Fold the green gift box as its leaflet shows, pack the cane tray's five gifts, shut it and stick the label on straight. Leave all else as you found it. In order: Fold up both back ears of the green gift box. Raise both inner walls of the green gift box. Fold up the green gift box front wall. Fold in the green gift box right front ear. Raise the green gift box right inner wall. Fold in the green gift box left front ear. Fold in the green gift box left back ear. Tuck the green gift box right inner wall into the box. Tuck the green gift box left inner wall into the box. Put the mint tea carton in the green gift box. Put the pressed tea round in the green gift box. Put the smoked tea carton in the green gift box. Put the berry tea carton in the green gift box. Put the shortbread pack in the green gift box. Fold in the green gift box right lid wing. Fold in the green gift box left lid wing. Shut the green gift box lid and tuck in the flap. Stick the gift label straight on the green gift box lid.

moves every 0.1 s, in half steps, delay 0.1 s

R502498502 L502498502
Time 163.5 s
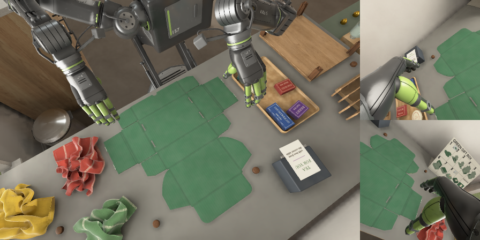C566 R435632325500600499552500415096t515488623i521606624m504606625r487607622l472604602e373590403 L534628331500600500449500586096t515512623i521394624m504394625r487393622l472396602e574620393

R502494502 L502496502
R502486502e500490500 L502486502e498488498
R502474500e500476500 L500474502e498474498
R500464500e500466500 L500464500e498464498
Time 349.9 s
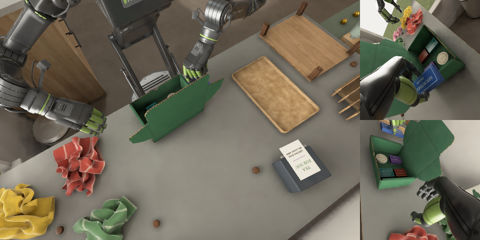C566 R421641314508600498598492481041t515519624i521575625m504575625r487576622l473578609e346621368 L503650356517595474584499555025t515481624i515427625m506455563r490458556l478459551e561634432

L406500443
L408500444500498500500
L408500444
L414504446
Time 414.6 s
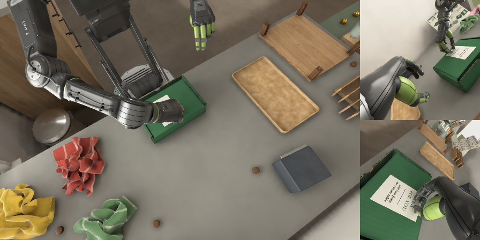C566 R483660324500600501586499551011t516535624i524561626m506560625r491540566l479539559e396612341 L508637385506591458488542590042t515482624i524425625m506425626r490459566l479461560e543591492

hold
Rt498497500
R494500498498502499500t498491500i500508501m500508501 Lt500506500i500494500m500494500
R485464497499512497500t498477499i500521499m500521500 Lt500510500i500490500m500490500
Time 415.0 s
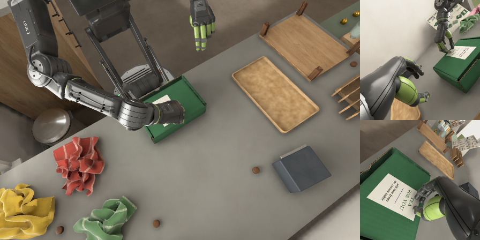C566 R483660323500600501586499550017t515531624i524564626m506562626r491540566l479539560e397612341 L508637385505591458488542590044t515483624i524424625m506423626r490459566l479461560e543591492

R473426497502522494500t499473499i500528498m500527499e439480476
R438424495501526491500t501482500i500518499m500519499e401482475
R403450498501526491500t501493500i500505500m500507500e376498485
R388468498503526492500m500499500e368500496
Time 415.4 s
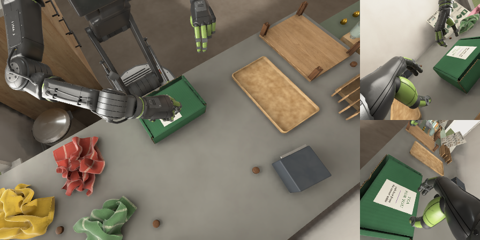C566 R474648322505600500593495537066t515507624i524589625m506587625r491540566l479539560e384609337 L508637385505591458488542590061t515491624i524415625m506415626r490459566l479461560e543591492

R387472497503526492500t500501500i500497500
R390474496503524492500
R390474496503524495500
R390472496503524495500
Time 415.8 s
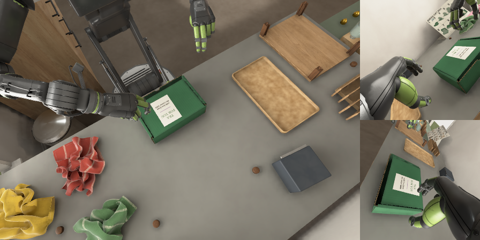C566 R450642322511599500598489518063t515508624i524586625m506586625r491540566l479539560e355608339 L508637385506591458488542590062t515492624i524415625m506415626r490459566l479461560e543591492

R390472496503524492500
R390472496503526492500
R397474496503524495500
R436484499502514497500
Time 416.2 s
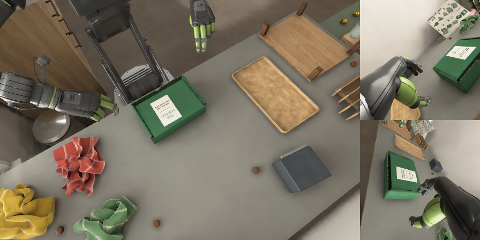C566 R427636321516599499599484499063t515508624i524585625m506586625r491540566l479539560e330601349 L508637385506591458488542590062t515492624i524415625m506415626r490459566l479461560e543591492

R480494501
hold
hold
hold
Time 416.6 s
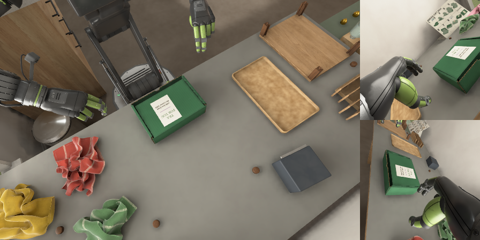C566 R422635321518598499598482495063t515508624i524585625m506586625r491540566l479539560e322596354 L508637385506591458488542590062t515492624i524415625m506415626r490459566l479461560e543591492

hold
R497498501
R496498499 L496498502
hold
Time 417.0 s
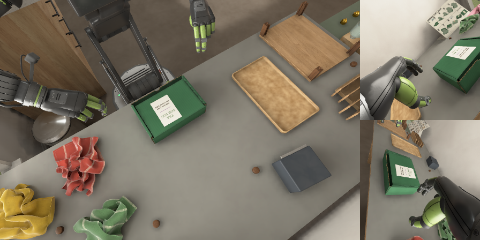C566 R421635320517598499598483496063t515508624i524585625m506586625r491540566l479539560e323596353 L508637385506591458488542590062t515492624i524415625m506415626r490459566l479461560e543591492

hold
hold
hold
hold
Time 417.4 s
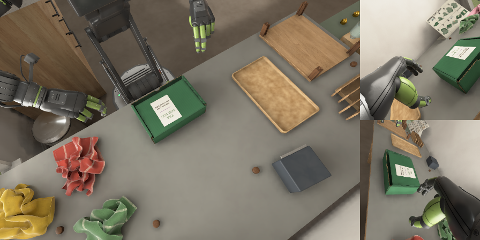C566 R421635320517598499598483496063t515508624i524585625m506586625r491540566l479539560e322596354 L508637385506591458488542590062t515492624i524415625m506415626r490459566l479461560e543591491

hold
hold
hold
hold
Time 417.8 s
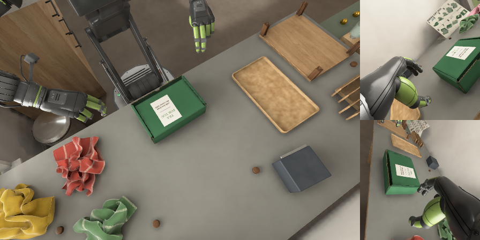C566 R421635320517598499598483496063t515508624i524585625m506586625r491540566l479539560e322596354 L508637385506591458488542590062t515492624i524415625m506415626r490459566l479461560e543591491

done
